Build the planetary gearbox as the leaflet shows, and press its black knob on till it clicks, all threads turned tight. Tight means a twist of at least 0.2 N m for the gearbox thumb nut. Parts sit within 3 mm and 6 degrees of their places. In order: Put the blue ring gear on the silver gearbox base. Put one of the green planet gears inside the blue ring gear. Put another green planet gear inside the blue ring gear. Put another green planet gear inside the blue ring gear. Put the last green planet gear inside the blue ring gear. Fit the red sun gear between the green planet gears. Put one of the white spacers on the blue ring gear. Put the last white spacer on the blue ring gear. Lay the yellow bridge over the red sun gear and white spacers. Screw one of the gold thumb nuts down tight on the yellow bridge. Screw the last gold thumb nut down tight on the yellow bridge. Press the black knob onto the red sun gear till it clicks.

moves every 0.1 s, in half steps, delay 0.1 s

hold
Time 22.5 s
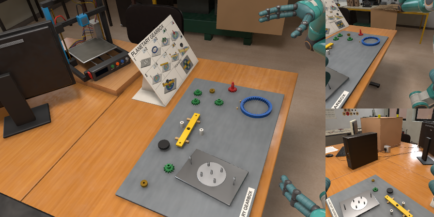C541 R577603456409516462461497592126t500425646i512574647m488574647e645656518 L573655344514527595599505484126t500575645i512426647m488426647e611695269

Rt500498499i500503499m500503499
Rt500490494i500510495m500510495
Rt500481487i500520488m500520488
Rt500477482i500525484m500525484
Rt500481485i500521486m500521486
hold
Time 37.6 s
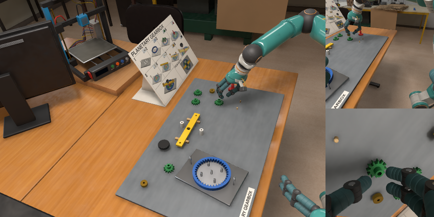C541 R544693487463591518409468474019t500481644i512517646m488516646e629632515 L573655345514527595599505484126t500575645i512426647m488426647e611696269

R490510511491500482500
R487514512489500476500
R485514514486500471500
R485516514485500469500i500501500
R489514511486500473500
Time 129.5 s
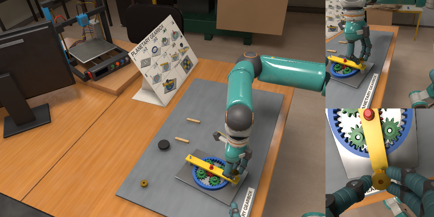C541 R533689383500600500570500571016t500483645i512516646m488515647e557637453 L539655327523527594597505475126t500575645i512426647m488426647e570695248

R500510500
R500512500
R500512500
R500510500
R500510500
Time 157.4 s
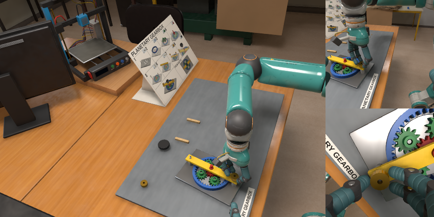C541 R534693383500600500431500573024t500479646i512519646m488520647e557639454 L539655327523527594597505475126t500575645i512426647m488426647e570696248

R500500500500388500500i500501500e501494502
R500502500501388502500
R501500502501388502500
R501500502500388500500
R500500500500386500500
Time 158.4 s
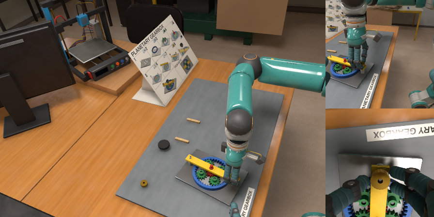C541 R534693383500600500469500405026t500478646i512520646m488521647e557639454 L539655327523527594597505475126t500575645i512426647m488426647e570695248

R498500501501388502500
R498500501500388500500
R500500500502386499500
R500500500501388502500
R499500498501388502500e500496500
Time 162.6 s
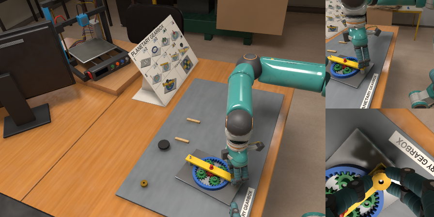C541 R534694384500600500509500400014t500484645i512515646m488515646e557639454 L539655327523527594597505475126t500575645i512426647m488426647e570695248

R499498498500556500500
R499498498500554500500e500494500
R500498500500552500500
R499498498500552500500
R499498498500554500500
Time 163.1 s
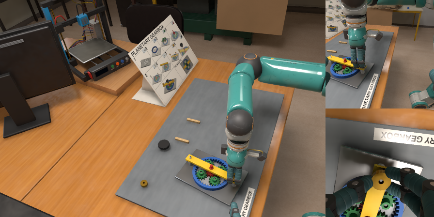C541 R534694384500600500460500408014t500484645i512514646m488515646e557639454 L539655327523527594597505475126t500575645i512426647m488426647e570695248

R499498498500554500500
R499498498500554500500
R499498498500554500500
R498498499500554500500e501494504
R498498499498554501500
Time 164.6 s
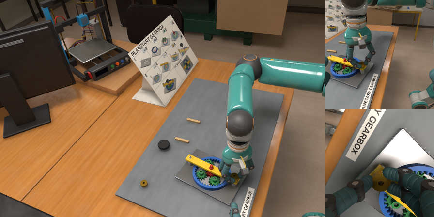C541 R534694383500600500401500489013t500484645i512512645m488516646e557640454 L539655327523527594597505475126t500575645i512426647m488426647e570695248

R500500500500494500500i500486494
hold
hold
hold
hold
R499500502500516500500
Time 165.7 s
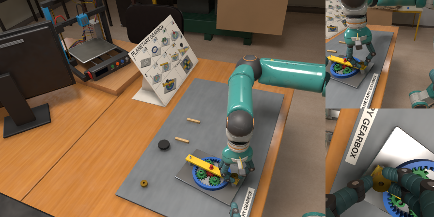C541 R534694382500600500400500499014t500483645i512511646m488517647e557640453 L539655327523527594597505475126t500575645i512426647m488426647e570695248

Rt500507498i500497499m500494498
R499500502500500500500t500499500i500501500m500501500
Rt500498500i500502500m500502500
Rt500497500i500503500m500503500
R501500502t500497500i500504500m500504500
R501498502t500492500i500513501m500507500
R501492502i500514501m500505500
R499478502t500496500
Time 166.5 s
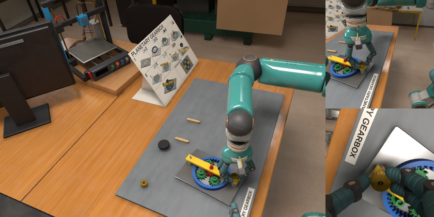C541 R534693383500600500400500499028t500476646i512519646m488523647e557640454 L539655327523527594597505475126t500575645i512426647m488426647e570695248

R496466509i500504500
R487466530503496503500i500499500
R475474554506492509500
R464486574508486514500
R457496588510482516500
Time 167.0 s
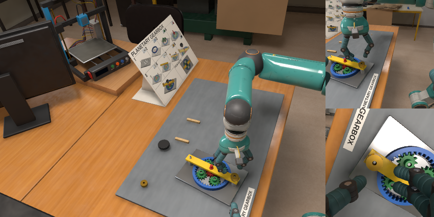C541 R530686391496600502400496495034t500474646i512525647m488525647e561635460 L539655327523527594597505475126t500575645i512426647m488426647e570695248

R455500595510482516500e543486553
R455500593511484518500e544484548
R455500593511484518500
R455502595511484518500
R456502597511484518500
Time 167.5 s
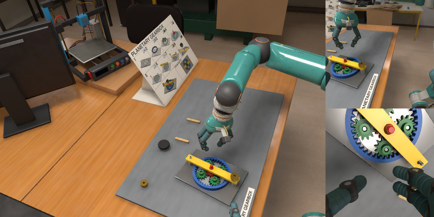C541 R518686416480597510404482478034t500474646i512525647m488525647e573632473 L539655327523527594597505475126t500575645i512426647m488426647e570695248

R455500595511484518500
R455500593512484515500
R455502593512482515500
R458510590510484516500
R460518583508488514500e535502522
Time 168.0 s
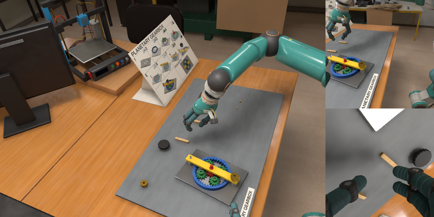C541 R505686442464592515412472461034t500474646i512525647m488525647e585632481 L539655327523527594597505475126t500575645i512426647m488426647e570695248

R466532573505492509500e522502513
R471540562e510510506
R479536545
R486528526
R492512510
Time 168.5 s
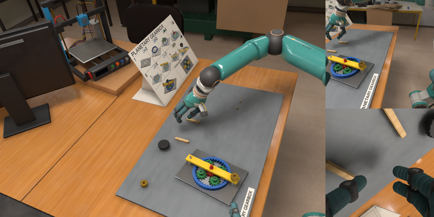C541 R498695458458590515416468456034t500474646i512525647m488525647e588635483 L539655327523527594597505475126t500575645i512426647m488426647e571695248

R499504502
hold
hold
B500500501
B500500509
B500501523
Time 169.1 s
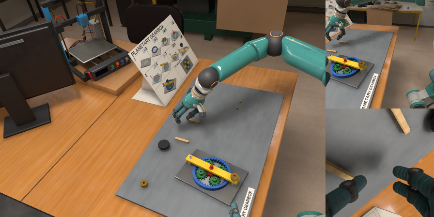C541 R496696458458589515416468455034t500474646i512525647m488525647e587635483 L539655326522527594597505476126t500575645i512426647m488426647e571695248

R499500498 B500502540
B500502553
B500502564
B500502569
B500502570
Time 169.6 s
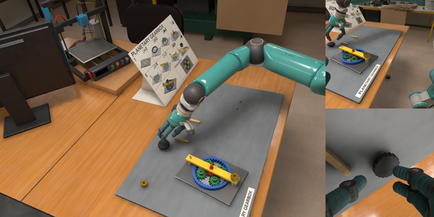C541 R477696426456590506427468440034t500474646i512525647m488525647e561635469 L546655306503527596600505495126t500575645i512426647m488426647e593695235

B500502567
B500502559
B500502548
B500501533
B499501516
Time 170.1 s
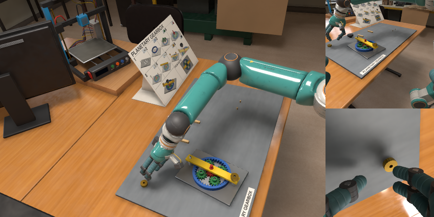C541 R465695391456590498440468426034t500474646i512525647m488525647e539635450 L556655287484527595599505515126t500575645i512426647m488426647e617695227

hold
hold
hold
hold
hold
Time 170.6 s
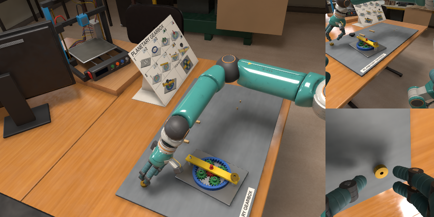C541 R465696390455590497441468426034t500474646i512525647m488525647e538635449 L557655286483527595599505516126t500575645i512426647m488426647e617695227

R496502501500500494500
R490506501502500485500
R484510500502500477500
R480512501502500470500
R478512502501498467500
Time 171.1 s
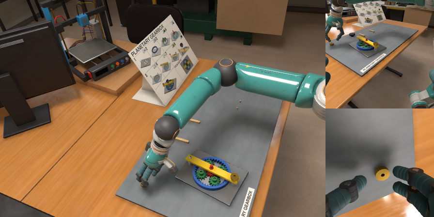C541 R463697391467594498437477426034t500474646i512525647m488525647e536636445 L557655286483527595599505516126t500575645i512426647m488426647e617695227

R478514502503498464500
R480514501503500466500
R484514500502500470500
R488512501501500481500
R490514503501500489500
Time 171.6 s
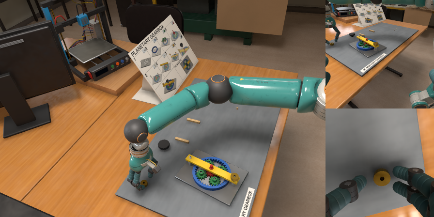C541 R458701391498600499434498425034t500474646i512525647m488525647e526640425 L557655286483527595599505516126t500575645i512426647m488426647e617695227

R493520504
R496524501
R498516501
hold
R498500501500500500500
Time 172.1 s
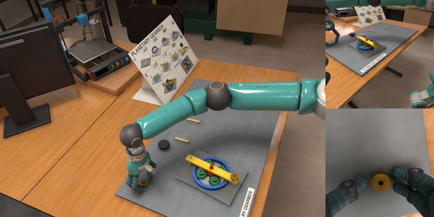C541 R457705391500600500434500425034t500474646i512525647m488525647e525642422 L557655286483527595599505516126t500575645i512426647m488426647e617695227

R500500500
Rt500505500i500495500m500495500
Rm500494500
R498498501t500506500i500495500
Rt500506500i500494500m500494500
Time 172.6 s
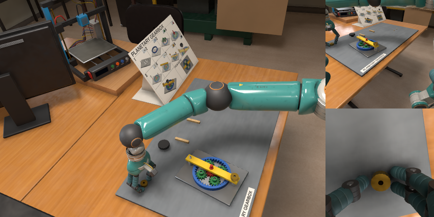C541 R457705391500600500434500425025t500479646i512521647m488520647e525642422 L557655286483527595599505516126t500575645i512426647m488426647e617695227

Rt500506500i500495500m500494500
R500500500t500506500i500495500m500494500
Rt500500499i500494500m500499500
Rt500504498i500497499m500497498
Rt500508496i500495497m500493497
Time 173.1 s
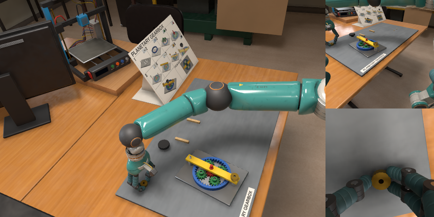C541 R457705391500600500434500425018t500481646i512516647m488517647e525642422 L557655286483527595599505516126t500575645i512426647m488426647e617695227

Rt500512496i500494497m500492497
Rt500510497i500495498m500494498
Rt500508497
R500496500
R500480500
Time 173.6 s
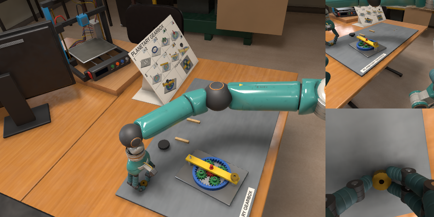C541 R457705391500600500434500425016t500483645i512516647m488516647e525642422 L557655286483527595599505516126t500575645i512426647m488426647e617695227

R500458500
R509436504
R519424507500496500500e505458526
R523440510500472500500
R526468512502448499500
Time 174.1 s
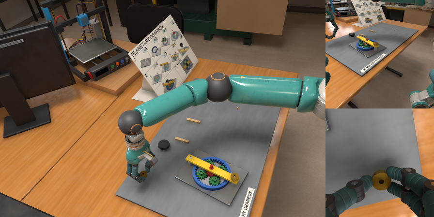C541 R460690393499600500440499420016t500483645i512516647m488516647e527634427 L557655286483527595599505516126t500575645i512426647m488426647e617695227

R528488513501434498500
R530492513499430498500
R533496514500428500500
R537498515500428500500e522492542
R540500516500430500500e524490543
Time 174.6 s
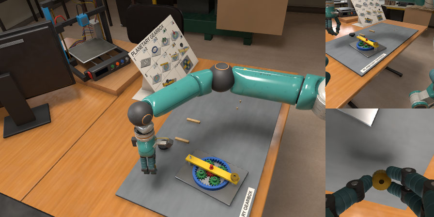C541 R469688396500600500500500400016t500483645i512516647m488516647e531633437 L557655286483527595599505516126t500575645i512426647m488426647e618695227

R540500516500430500500e524494541
R540502516500430500500e522494537
R540500516500428500500
R538498517500428500500
R540502516499428498500
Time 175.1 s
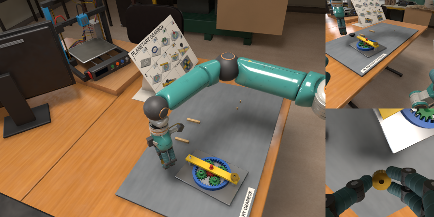C541 R480688401499600500562501421016t500483645i512516647m488516647e538631448 L557655286483527595599505516126t500575645i512426647m488426647e618695227

R540500516499430498500
R540500516500430500500
R538500517500428500500
R540502516500428500500
R540502516500430500500e530484525
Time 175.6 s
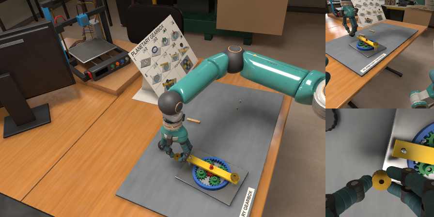C541 R490688405500600500597500476016t500483645i512516647m488516647e545629456 L557655286483527595599505516126t500575645i512426647m488426647e618695227

R540500516500432500500
R535498513500436500500
R530502513502444499500
R522500511500458500500
R514500507500472500500
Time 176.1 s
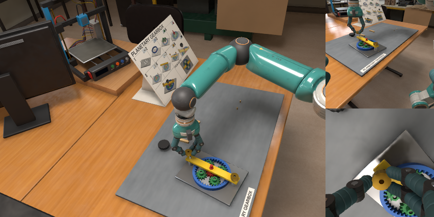C541 R499688408500600500596500529016t500483645i512516647m488516647e551626462 L557655286483527595599505516126t500575645i512426647m488426647e618695227

R509500502500486500500
hold
hold
hold
R498502501501500498500
R497504497
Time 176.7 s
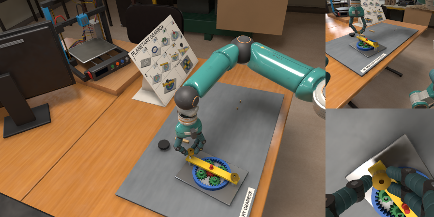C541 R500688409500600500594500535016t500483645i512516647m488516647e552626462 L557655286483527595599505516126t500575645i512426647m488426647e618695227

R497506495501500496500
R497506495501500496500
R497508495501500496500
R498508499
R500510500
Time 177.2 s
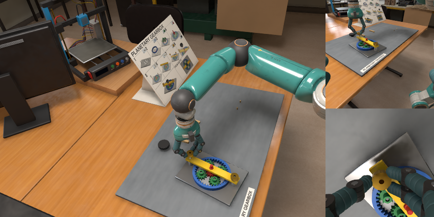C541 R499690408503600501594496535016t500483645i512516647m488516647e550627460 L557655286483527595599505516126t500575645i512426647m488426647e618695227

R500510500
R499510498
R500510500
R500508500
R500500500
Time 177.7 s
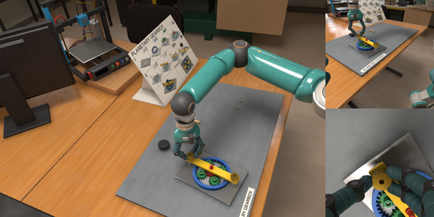C541 R499692408503600501594496535016t500483645i512516647m488516647e549628460 L557655286483527595599505516126t500575645i512426647m488426647e618695227

Rt500508498i500493498m500492498
hold
Ri500493497
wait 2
R500500500500504500500
R500500500502522501500t500510497i500492498m500492497
R500500500502544501500t500510496
R500502500502574501500m500491497
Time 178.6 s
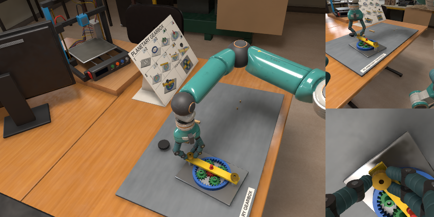C541 R499692408503600502597497524016t500483646i512516646m488516647e549628460 L557655286483527595599505516126t500575645i512426647m488426647e618695227

R499502502502598499500t500510496i500492497
R501500502502608501500
R501500502502610501500t500512495i500491496m500490496
R501502502502610501500t500510496i500492497m500491497e501492498
R501502502502612501500
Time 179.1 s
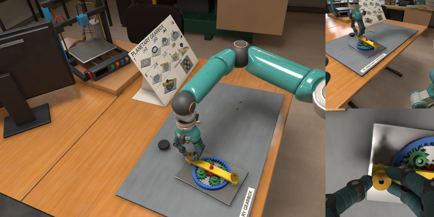C541 R499692408503600501579498438015t500483645i512515646m488516647e550628461 L557655286483527595599505516126t500575645i512426647m488426647e618695227

R500500500504612501500
R500500500504612501500t500512496i500491497m500490496
R500500500502610501500t500510496i500493497m500491496
R501500502502610501500t500511496i500492497
R500500500502612501500t500513495i500491497m500490497e502494499
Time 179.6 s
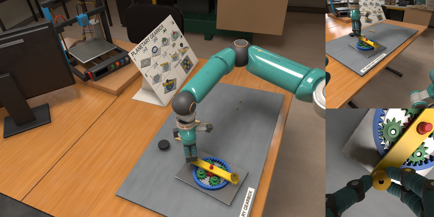C541 R500692408503600501489502401016t500483646i512515646m488516646e550628461 L557655286483527595599505516126t500575645i512426647m488426647e618695228

R500500500502612501500t500514494i500490496m500488496
R500500500502612501500t500515494i500489496
R500500500504612501500
R500500500504612501500
R500500500502610501500e499496498
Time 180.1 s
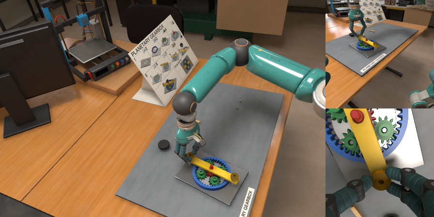C541 R500693408503600501409503458015t500483645i512515646m488516646e550628461 L557655286483527595599505516126t500575645i512426647m488426647e618695227

R500500500502610501500
R500500500502612501500
R500500500504612501500
R500500500504610501500e497492495
R498500501502610501500
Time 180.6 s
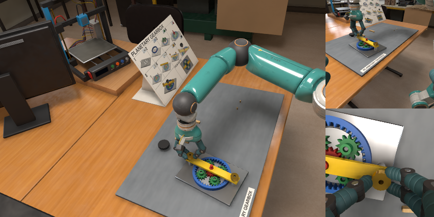C541 R500693407503600502417502555015t500483645i512515646m488516646e550627460 L557655286483527595599505516126t500575645i512426647m488426647e618695227

R498500501502612501500
R498500501502612501500
R498500501502610501500
R498500501502610501500t500513495i500492498m500490497
R498500501502604501500t500511496i500494498m500492497
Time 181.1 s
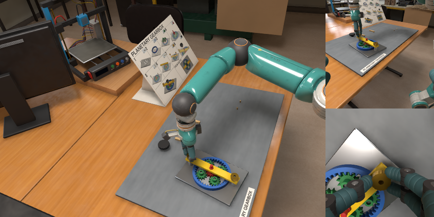C541 R500693407503600501503499600015t500483645i512515646m488516646e549627460 L557655286483527595599505516126t500575645i512426647m488426647e618695227

R500500500502566499500
hold
R500500500500504500500
hold
hold
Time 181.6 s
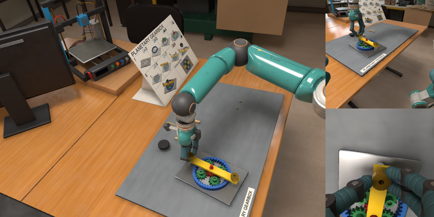C541 R499693407503600501542498591015t500483645i512515646m488516647e549627460 L557655286483527595599505516126t500575645i512426647m488426647e618695227

R502500501499498502500t500508497i500495498m500493498
R502500501498498507500t500503499i500498499m500498499
Rt500499500i500501500m500501500
R501500502499492502500t500498500i500502500m500502500
R501500502500456500500t500497500i500504500m500504500e502490499
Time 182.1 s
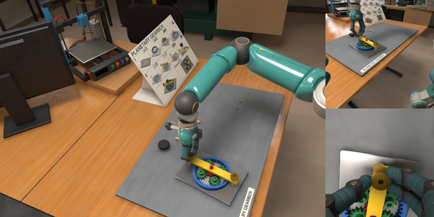C541 R500693408499600500539500592019t500481646i512516646m488517647e551626461 L557655286483527595599505516126t500575645i512426647m488426647e618695227

R502500499500414500500t500497500i500504500m500504500
R502500499500394500500m500503500
R501500502502390499500
R500498500500388500500
R500500500500386500500i500501500
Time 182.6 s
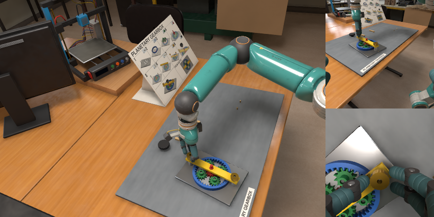C541 R500692408500600500451500587025t500478646i512520646m488521647e551626461 L557655286483527595599505516126t500575645i512426647m488426647e618695228

R500500500500386500500
R500500500500388500500e499496498
R500500500500388500500
R501500502501388502500
R501500502501386502500
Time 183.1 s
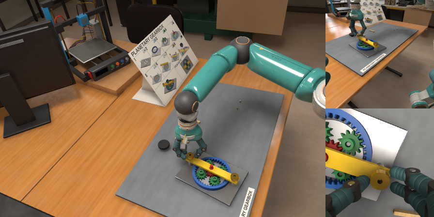C541 R500693408500600500400500503026t500478646i512521646m488521647e551626462 L557655286483527595599505516126t500575645i512426647m488426647e618695227

R501500502500386500500
R500500500500388500500
R498500501500388500500
R498500501502388499500e497498497
R500500500502388499500
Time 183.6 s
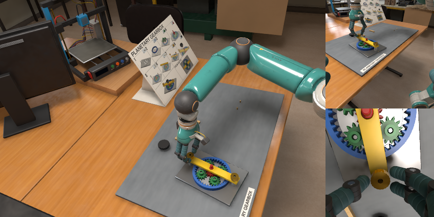C541 R500693408500600500447500415026t500478646i512521646m488521647e551627462 L557655286483527595599505516126t500575645i512426647m488426647e618695227

R500500500500386500500
R500502500500386500500
R498500501501388502500
R498500501500388500500e499494498
R500500500500386500500
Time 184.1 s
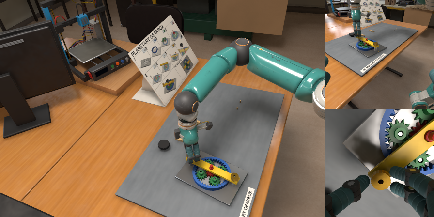C541 R500693408500600500546500411026t500478646i512521646m488521647e551627462 L557655286483527595599505516126t500575645i512426647m488426647e618695227

R499500498500386500500
R499500498500388500500
R500500500501388502500
R500500500501388502500
R500500500500388500500
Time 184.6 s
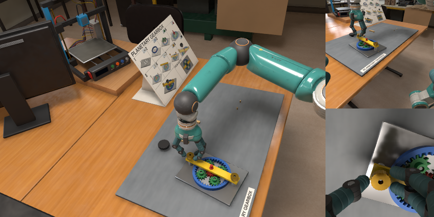C541 R500693408500600500600500494026t500478646i512521646m488521647e551628462 L557655286483527595599505516126t500575645i512426647m488426647e618695228

R499500498500388500500e499496498
R499500498500394500500
R500498500501432502500
hold
R500500500500496500500
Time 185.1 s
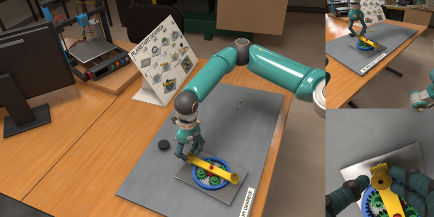C541 R500692408499600500579500561026t500478646i512521646m488521647e551627462 L557655286483527595599505516126t500575645i512426647m488426647e618695228

hold
hold
R500500500500502500500t500505499i500496500m500496500
Rt500506500m500495500
R500500500500502500500i500496500m500495500
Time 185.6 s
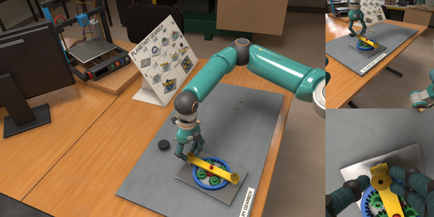C541 R500693408500600500579500561021t500481646i512519646m488519647e551627461 L557655286483527595599505516126t500575645i512426647m488426647e618695228

R501500502500504500500t500500499i500496500m500495500
R501500502500520500500t500499499i500496500m500499499
R501500502500544500500i500495500
R500500500500572500500t500502500i500500499m500498500
R500500500500594500500t500507498i500498499m500494499
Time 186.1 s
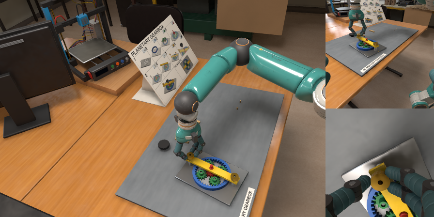C541 R500692408500600500594500533019t500480645i512515647m488517646e551627462 L557655286483527595599505516126t500575645i512426647m488426647e618695228

R500502500500606500500t500511497i500495498m500490498
R500502500499610498500t500511496i500494498m500490496
R500500500499610498500t500511496i500493498m500490496e502492499
R500500500500608500500m500490496
R500500500500608500500t500511496
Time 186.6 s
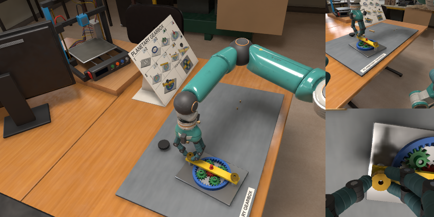C541 R500693408500600500580500440016t500482645i512514646m488516647e551627461 L557655286483527595599505516126t500575645i512426647m488426647e618695227

R500500500500608500500
R500500500500610500500t500510496i500494498m500490497
R500500500500608500500t500511495i500493497m500489496
R500500500498608501500t500513495i500492497m500488496
R500500500498608501500t500514494i500490496m500486495e502492499
